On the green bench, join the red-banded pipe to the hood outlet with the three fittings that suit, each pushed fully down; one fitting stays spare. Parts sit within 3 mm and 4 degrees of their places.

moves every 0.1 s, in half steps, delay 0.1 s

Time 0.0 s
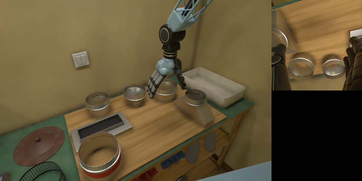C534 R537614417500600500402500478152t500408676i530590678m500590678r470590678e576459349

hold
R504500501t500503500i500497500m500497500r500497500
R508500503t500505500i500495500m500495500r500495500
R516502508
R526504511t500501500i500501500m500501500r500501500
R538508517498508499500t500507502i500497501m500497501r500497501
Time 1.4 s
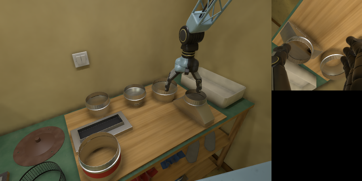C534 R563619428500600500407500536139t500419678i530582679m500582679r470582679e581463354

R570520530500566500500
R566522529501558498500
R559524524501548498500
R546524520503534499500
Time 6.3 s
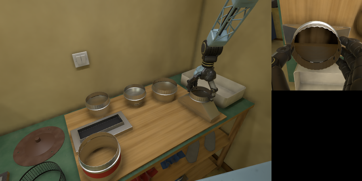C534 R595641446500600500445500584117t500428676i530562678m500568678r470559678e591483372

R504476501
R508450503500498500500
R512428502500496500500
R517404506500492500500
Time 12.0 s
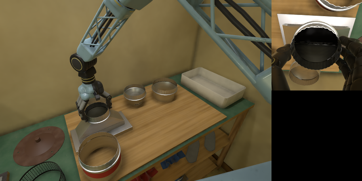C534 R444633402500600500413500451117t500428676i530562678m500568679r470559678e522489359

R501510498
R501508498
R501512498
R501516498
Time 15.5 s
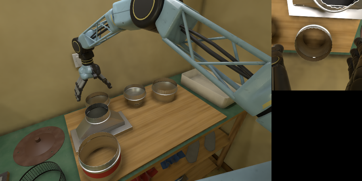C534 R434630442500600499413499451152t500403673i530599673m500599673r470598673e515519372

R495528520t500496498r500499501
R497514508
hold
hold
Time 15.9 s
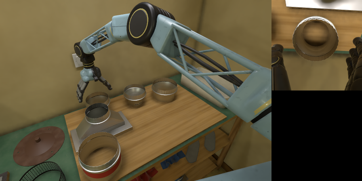C534 R432637447500600499413500451152t500402673i530597674m500597674r470597674e512529374

hold
hold
hold
R504510501
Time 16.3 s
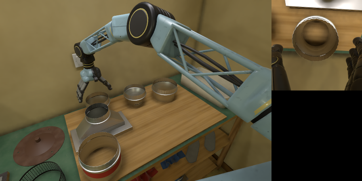C534 R432637448500600500413500451152t500401672i530597674m500597674r470596675e512528374

R506524502
R506544502
R504556501i500499501m500499501r500499501
R502552501t500503502i500495503m500496503r500496503
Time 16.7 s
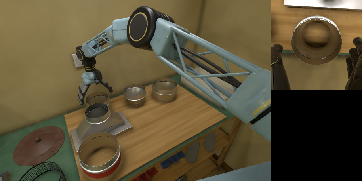C534 R433643448500600500413500451152t500401672i530597674m500597674r470596675e512531374

R500536500r500496502
R500516500t500503502
Rt500501500m500497501r500498501
Rt500505502i500497501m500496501r500497501
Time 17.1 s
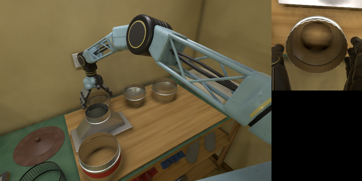C534 R433650448500600500413500451152t500404674i530592677m500593677r470592677e511536375

Rt500501501i500501500m500499500r500501500
Rt500502501i500499500m500499500r500499500
Rt500499500i500501499m500502499r500501499
Rt500503502i500496501m500495501r500497501
Rt500506501i500494501m500492501r500494501
Rt500510501i500491501m500489501r500491501
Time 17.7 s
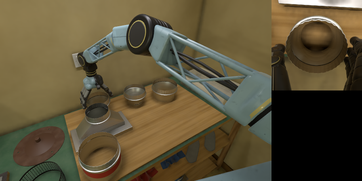C534 R433650448500600500413500451152t500406675i530590678m500588678r470590677e511536375

Rt500510500i500489500m500489500r500490500
Rt500510500i500489500m500501500r500490500
Rt500497500i500490500m500503500r500490500
Ri500501500r500490500
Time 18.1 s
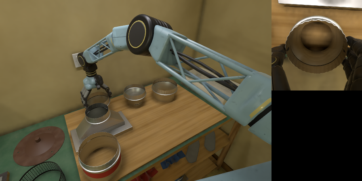C534 R433650448500600500413500451145t500415676i530578678m500584678r470578678e511536375

Rt500506502i500498501m500495501r500499501
Rt500522505i500493502m500489502r500498501
Rt500532506i500486502m500484503r500492502
Rt500531505i500485502m500484503r500487502
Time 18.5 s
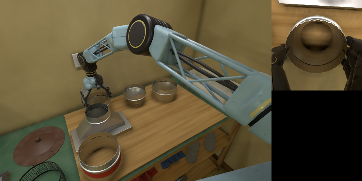C534 R433650448500600500413500451144t500415676i530577678m500582678r470576678e511536375

Rt500530504i500483502m500482503r500485502
hold
Rm500481503
Rm500482503
R500494500
R500482500
R500460500
R501434498
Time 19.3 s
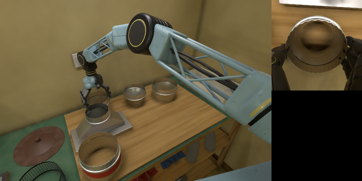C534 R433648448500600500413500451142t500417676i530576678m500581678r470576678e511535375

R501410496
R503392492
R505384487
R506382483
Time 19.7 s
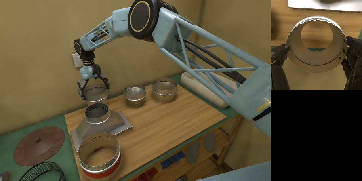C534 R433629447499600500413500451142t500417676i530576678m500581678r470576678e514524373

R508384475
R512388464
R515396450
R519406432
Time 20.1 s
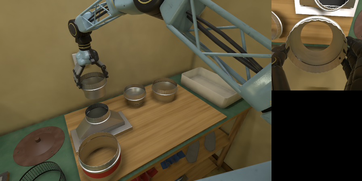C534 R435606441499600501413500451142t500417676i530576678m500581678r470576678e518506368

R523428415
R525454401
R528484393e536422457
R530514392
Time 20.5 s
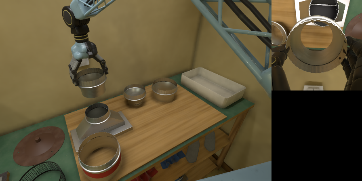C534 R439594423499600501413500451142t500417676i530576678m500581678r470576678e525486359

R529536402
R523546419
R513544443
R508536469
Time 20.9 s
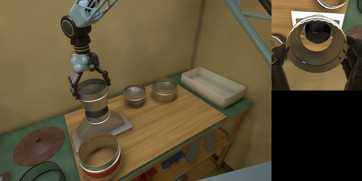C534 R444601405499600501413500451142t500417676i530576678m500581678r470576678e530475352

R504522489
R503508497
hold
hold
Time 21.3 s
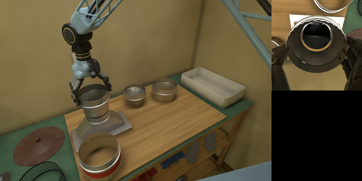C534 R445605402500600500413500451142t500417676i530576678m500581678r470576678e530475351

hold
R500502500
R501506498
R501508498
R501510498
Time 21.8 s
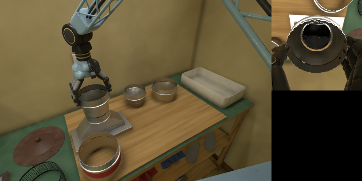C534 R445606402500600500413500451142t500417676i530576678m500581678r470576678e530475352

R500510500
R500512500
R500510500t500528504i500483502m500481503
R501510498
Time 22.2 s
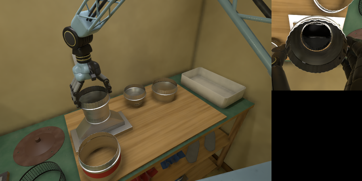C534 R445608402500600500413500451142t500417676i530576678m500581678r470576678e529476352

R501510498
R502510501
R502510501
R500510500
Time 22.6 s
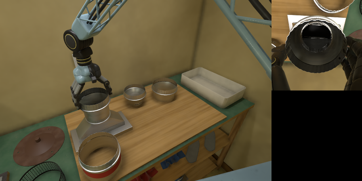C534 R445611402500600500413500451142t500416676i530576678m500581678r470575678e528478353

R500510500
R500510500
R502510501
R501510498
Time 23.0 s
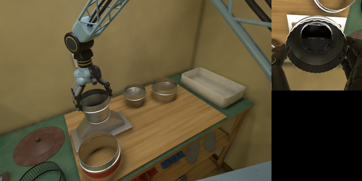C534 R445613402500600500413500451142t500416676i530576678m500581678r470575678e528479354

R500510500
R500512500
R500512500
R501510498
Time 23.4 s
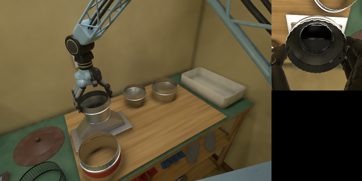C534 R445616402500600500413500451142t500416676i530576678m500581678r470575678e527480354

R501514498
R500520500
R500500500
Rt500531505i500485502m500484503r500486502
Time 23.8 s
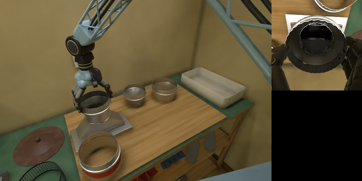C534 R445616402499600500413499451142t500415676i530575678m500580678r470575678e527480355

R500500500
hold
hold
hold
hold
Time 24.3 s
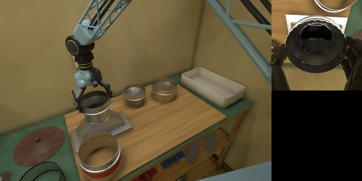C534 R445616402499600500413499451142t500416676i530576678m500580678r470575678e527480354

hold
hold
hold
R500498500
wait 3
R500500500t500522505i500489502m500489503r500490502
Rt500506502i500497501m500497501r500497501
Rt500499500i500501500m500501500r500501500
hold
Ri500501500r500501500
Rt500500501m500501500r500501500
Rt500497500i500503500m500503500r500503500
Rt500496501i500509500m500505501r500509500
Rt500495500i500510500m500507500r500507501
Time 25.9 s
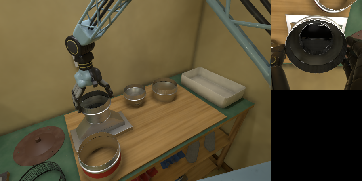C534 R445616402500600500413500451150t500411675i530580678m500585678r470579678e527480354

Rr500507500
Rt500499500i500503500m500501500r500505500
Rt500501500
R502498501t500499500i500502500m500501500r500503500
R503488499t500495498i500505498m500505498r500505498
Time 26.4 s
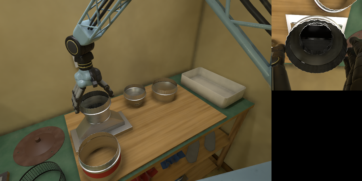C534 R445616402500600500413500451152t500408676i530589678m500590678r470590678e527480354

R502474501t500492496i500508496m500508496r500508496
R507452504t500490494i500510494m500510494r500510494
R517438512t500489493i500511493m500511493r500511493
R543440534t500488492i500512492m500511492r500511492
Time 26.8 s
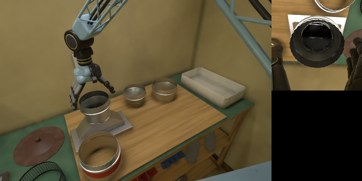C534 R446609402500600500413500451152t500400671i530599673m500599673r470599673e528477353

R570456556t500491493i500509493m500508493r500508493
R584476571t500494495i500505496m500505496
R587490572
R588502570
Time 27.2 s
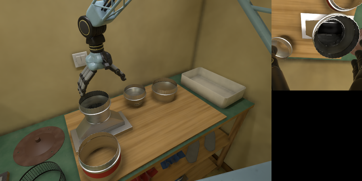C534 R457601412499600500413500451152t500391665i530608666m500608666r470608666e538473354

R588508570r500501500
R589512573
R587516572
R587518572
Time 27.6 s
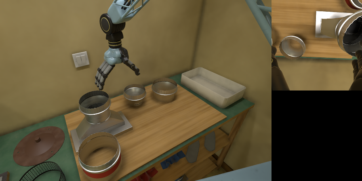C534 R478603428499600500413499451152t500389663i530609666m500609666r470609666e548473359

R586520571
R588522570
R586526570
R586526570
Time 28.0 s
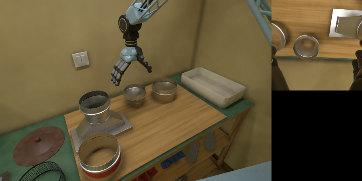C534 R495607443500600500413499451152t500389663i530609666m500609666r470609666e557477365

R584530569
R584532569
R584534569
R582534568
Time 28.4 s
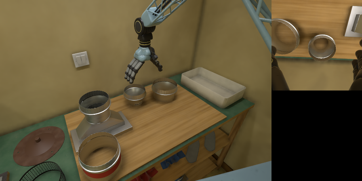C534 R513614457500600500413499451152t500389663i530609666m500609666r470609666e565484372

R583538566
R583540566
R581544566
R579548565
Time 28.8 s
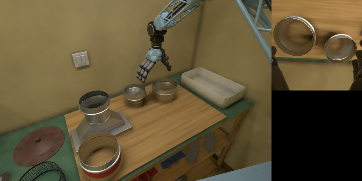C534 R528620469500600500413499451152t500389663i530609666m500609666r470609666e573494379

R574552561
R563554551
R548552538
R528540522
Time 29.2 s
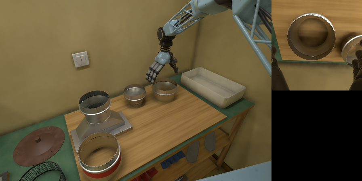C534 R543631481500600499413499451152t500389663i530609666m500609666r470609666e579507386

R511526510
R501512503
hold
hold
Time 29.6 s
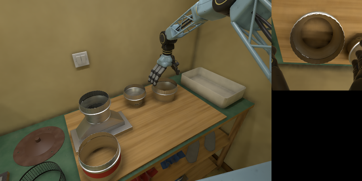C534 R547637485500600500413500451152t500389663i530609666m500609666r470609666e580512389

R500502500
R498510499
R496524499
R496546499
R498560499t500501501i500498501m500498502r500497502
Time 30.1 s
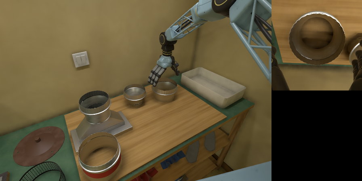C534 R546639485500600500413500451152t500389663i530609666m500609666r470609666e580513389

R500552500i500499501m500499501r500499501
R500536500t500505503i500497502m500496502r500496502
R501516498t500501501i500500501m500497502r500498501
R501506498m500499501r500499501
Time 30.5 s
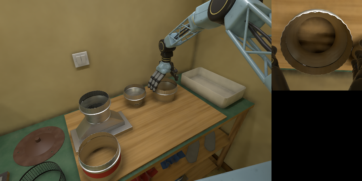C534 R546649485500600500413500451152t500391665i530607667m500607667r470607667e579520392

Rt500507504i500496502m500496502r500496502
Rt500501500i500497501m500499500r500500501
Rt500502501i500497502m500498501r500499500
Rt500497498i500501500m500501500r500501500
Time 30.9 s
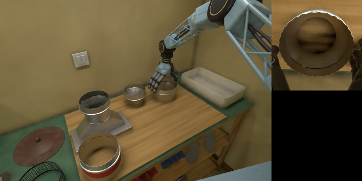C534 R546650484500600500413500451152t500394666i530605669m500604669r470605669e579520392

Rt500501502i500497503m500498503r500497503
Rt500505504i500494505m500494505r500494505
Rt500509506i500490506m500490506r500490506
Rt500511507i500489507m500488507r500488507
Rt500511506i500488505m500488505r500488505
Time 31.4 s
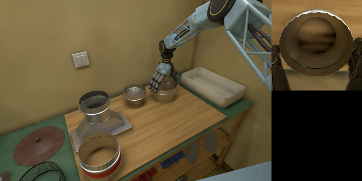C534 R546650484500600500413500451152t500398670i530598674m500598674r470598674e579520392

Rt500497498i500488503m500500499r500489503
Rt500497498i500499500m500500499r500493501
Rt500512505i500499501m500494503r500501500
Rt500525511i500495503m500488506r500498502
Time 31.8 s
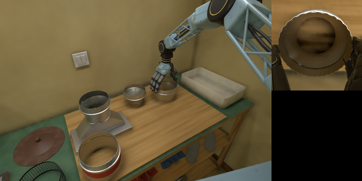C534 R546650484500600500413500451152t500397670i530590677m500596674r470588677e579520392

Rt500532512i500486505m500484506r500492504
Rt500528510i500484505m500483506r500488504
Rt500530511i500481507m500480508r500485506
Ri500482506
